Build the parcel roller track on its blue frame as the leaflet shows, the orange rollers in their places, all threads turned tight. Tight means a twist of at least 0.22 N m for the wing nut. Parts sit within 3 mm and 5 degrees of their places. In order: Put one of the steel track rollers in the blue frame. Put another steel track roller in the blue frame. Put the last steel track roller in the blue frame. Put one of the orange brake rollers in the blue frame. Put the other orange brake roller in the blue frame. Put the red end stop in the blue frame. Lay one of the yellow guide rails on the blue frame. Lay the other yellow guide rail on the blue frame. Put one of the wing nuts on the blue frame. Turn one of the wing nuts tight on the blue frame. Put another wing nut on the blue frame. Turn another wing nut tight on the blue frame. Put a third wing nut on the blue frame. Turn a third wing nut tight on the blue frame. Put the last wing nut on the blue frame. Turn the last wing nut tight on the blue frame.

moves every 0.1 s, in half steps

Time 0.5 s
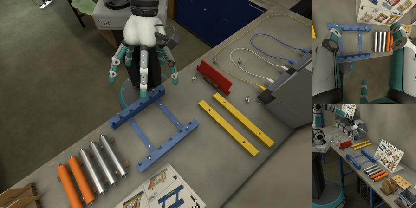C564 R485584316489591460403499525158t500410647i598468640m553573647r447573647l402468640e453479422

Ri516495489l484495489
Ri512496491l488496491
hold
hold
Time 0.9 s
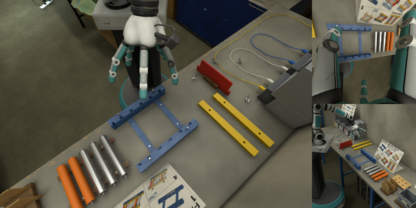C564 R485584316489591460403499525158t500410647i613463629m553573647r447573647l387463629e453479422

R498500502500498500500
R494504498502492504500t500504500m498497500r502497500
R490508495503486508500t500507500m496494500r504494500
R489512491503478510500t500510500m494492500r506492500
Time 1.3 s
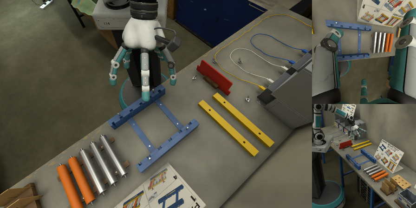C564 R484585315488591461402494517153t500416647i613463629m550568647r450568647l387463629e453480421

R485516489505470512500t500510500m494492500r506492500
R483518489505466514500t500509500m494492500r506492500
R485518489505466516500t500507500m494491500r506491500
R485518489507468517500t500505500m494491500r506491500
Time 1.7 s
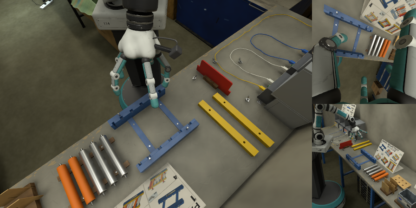C564 R481590312487591462402483492128t500427647i613463629m542558647r458558647l387463629e455480417

R485520489507468515500t500505500m494491500r506491500
R485520489507466515500t500506500m493491500r507491500
R483518489505466514500t500507500m493491500r507491500
R483518489505468514500t500508500m493491500r507491500
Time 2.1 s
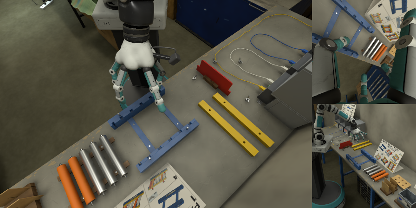C564 R478594309486592463410473467106t500434647i613463629m534547647r466547647l387463629e456481413

R485518489507468515500t500508500m493491500r507491500
R485518489507466515500t500508500m493491500r507491500
R483518489507466515500t500508500m493491500r507491500
R483518489507466515500t500509500m493490500r507490500
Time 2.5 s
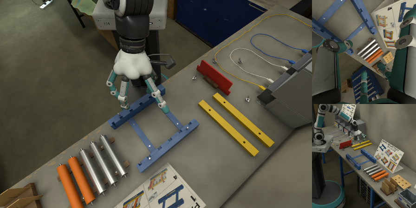C564 R475599306485592465425466444081t500444647i613463629m526537647r474537647l387463629e457482408

R485518489507466515500t500510500m493490500r507490500
R485518489507468515500t500510500m497495500r503495500
R485518489505468514500t500511500m497496500r503496500
R485518489507466515500t500511500
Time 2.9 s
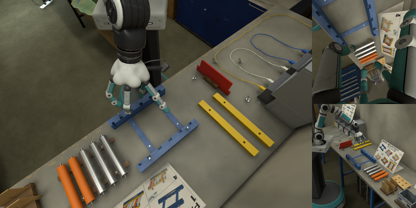C564 R472603303484592465445463425061t500457647i613463629m521529647r479529647l387463629e458484403

R485518489507466515500t500502499m498498499r502498499
R485518489507466513500t500506498i499501501m496494498r504494498l501501501
R483520491507466513500t500503500i500501500m500499500r500499500l500501500
R483518489507468515500t500504500i500500499l500500499
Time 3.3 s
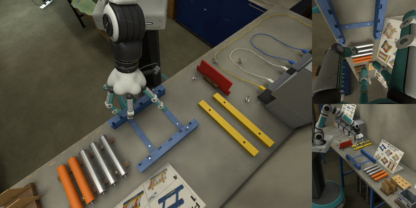C564 R469608300483593467471463412051t500464646i612464630m519526646r481526646l388464630e458485399

R485518489507468515500t500500501i501499499m501501500r499501500l499499499
R485518489507466513500t500502500m501501500r499501500
R485518489509466513500
R485518489509466513500
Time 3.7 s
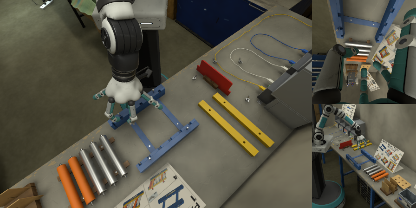C564 R466612297482593468498468405052t500465646i613463629m520527646r480527646l387463629e458488394

R485518489507466513500m500501500r500501500
R485518489507466513500
R485518491509468513500
R483518489509468513500
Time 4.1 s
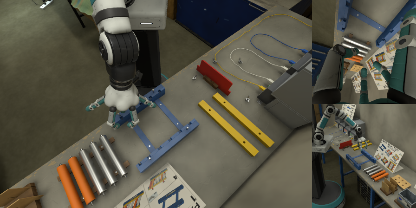C564 R463617295481593470525475406053t500466646i613463629m520528646r480528646l387463629e458490389

R483518489507466513500
R485518489507466513500
R485518489509466513500
R485518489509466513500
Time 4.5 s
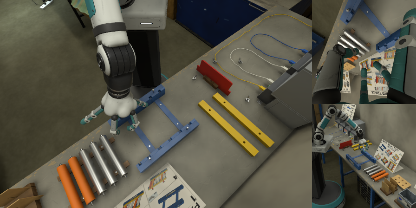C564 R460621291480593471551485415053t500466646i613463629m520528646r480528646l387463629e458493384

R485518489509466513500
R485518491509466511500
R485518489509466511500
R485518489509466511500
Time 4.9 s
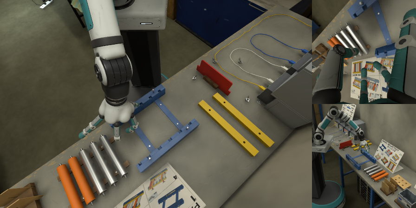C564 R457626289479594472572496431053t500466646i613463629m520528646r480528646l387463629e458496379

R485518489509466513500
R485518489507466513500
R485518491509466511500
R485516491509466511500
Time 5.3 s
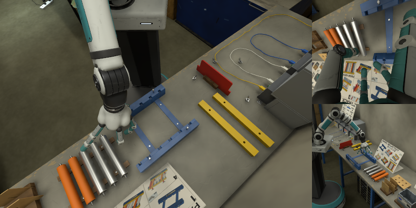C564 R454630286478594474587507452053t500466646i613463629m520528646r480528646l387463629e457499375

R485514489509466511500
R487516491509466511500
R487516491509468511500
R487516491509466511500
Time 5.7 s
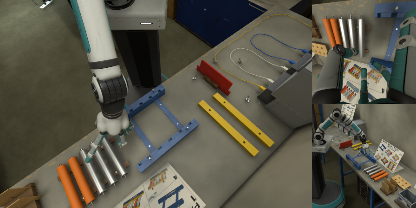C564 R451634283476594475596518477053t500466646i613463629m520528646r480528646l387463629e457502371

R489514491509466511500
R488514493509466511500
R488514493511466511500
R488512493511466509500
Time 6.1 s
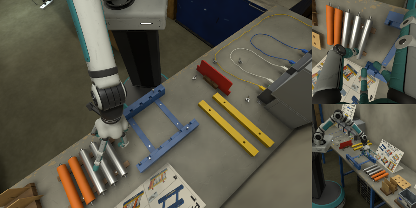C564 R449637281475594476596526504053t500466646i613463629m520528646r480528646l387463629e456505368

R488512493509466509500
R490512493509466511500
R490512495511466511500
R490510495511466509500
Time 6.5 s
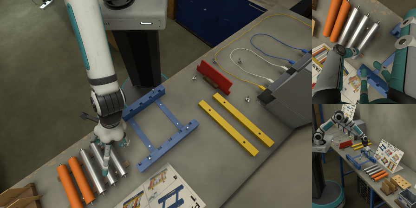C564 R447640280474594478590532531053t500466646i613463629m520528646r480528646l387463629e456508365

R489512491509466509500
R483528487509468509500
R477540480509470509500
R479534484508476507500
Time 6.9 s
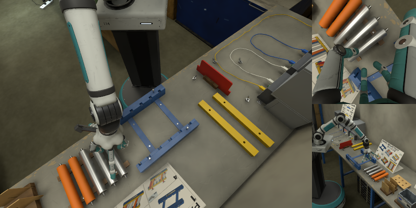C564 R444647276473594479577534554053t500466646i613463629m520528646r480528646l387463629e455513360

R488522493506484504500
R494508500502492502500
R498502502
hold
hold
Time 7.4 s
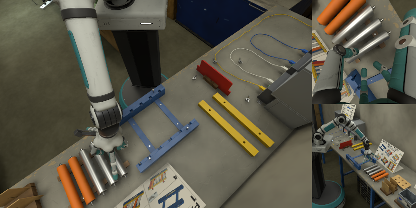C564 R443649275473594479574534558053t500466646i613463629m520528646r480528646l387463629e454516358

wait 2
R498496504
hold
R496496504
hold
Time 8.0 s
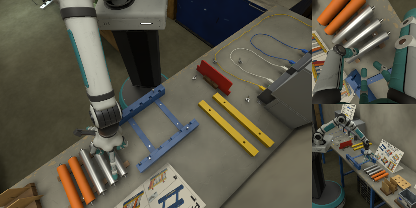C564 R443649276473594479574534558053t500466646i613463629m520528646r480528646l387463629e454516359

hold
hold
R500502502
R500516502e500520498
R498532502e500536498
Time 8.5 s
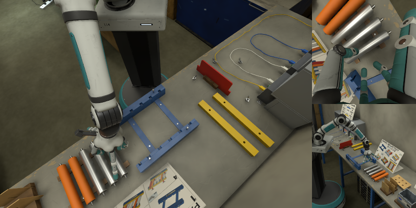C564 R443652276473594479574534558053t500466646i613463629m520528646r480528646l387463629e454517358

R498542502e500544498
R498538502e500542498
R498528502e500536502
R498512502
